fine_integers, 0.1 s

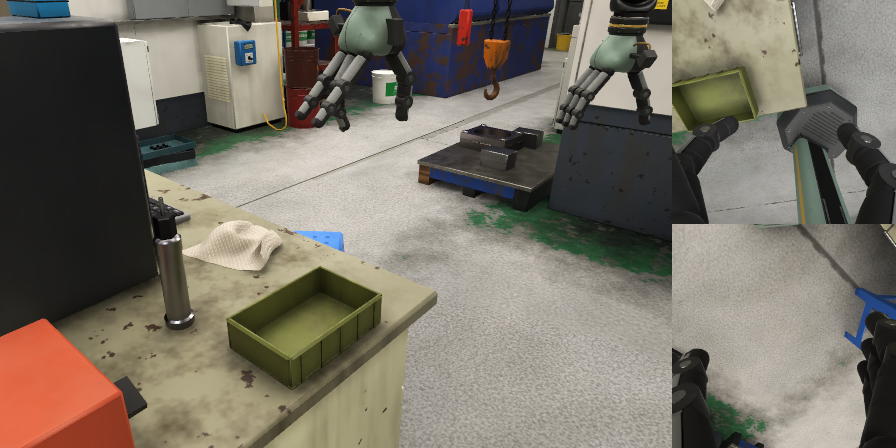R 485 12 917, 0 0 -100, 0 100 0, 126, tips 0 -75 145, 23 74 147, 0 74 147, -23 74 147. L 307 479 972, 0 0 -100, 47 -88 0, 85, tips 0 56 146, 23 -102 130, 0 -47 147, -23 -102 130. Camera -414 580 1145, 90 -6 -43, -7 -100 0
48521,1194,91721,-12,-31395,25,12610,0,-7529,14510,2303,7361,14675,0,7361,14675,-2303,7361,14675,30698,47890,97153,30428,7686,38,8490,0,5585,14567,2303,-10216,12964,0,-4675,14686,-2303,-10217,12963

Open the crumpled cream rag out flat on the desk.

48524,1202,91719,-11,-31404,12,12610,0,-7528,14510,2303,7360,14675,0,7360,14675,-2303,7360,14675,31804,50628,98139,29833,10084,101,6812,0,4785,14467,2303,-10269,12939,0,-3575,14686,-2303,-10269,12939
